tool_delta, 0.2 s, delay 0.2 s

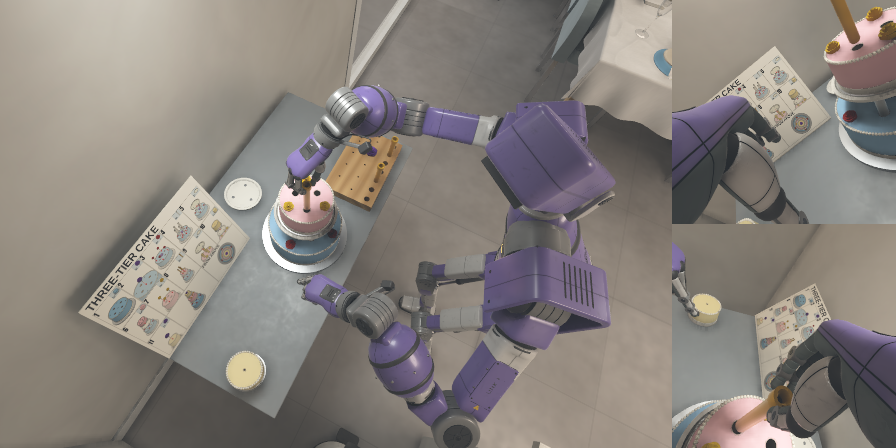R -4 810 492, 0 100 0, -84 0 -55, 16, tips 15 29 124, 24 60 125, 6 60 125, -10 43 56. L 35 927 254, -15 98 9, 82 18 -54, 70, tips 15 12 123, 15 -101 125, 6 -44 74, -10 -40 66. Base. Camera 1901, 8 90 43, 100 -8 0

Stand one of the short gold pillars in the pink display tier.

R500501515500500500485t501519494i499491497m500490496r500500500 L500500500500500500501t500500500i499496498m500500500r500500500 B500500500
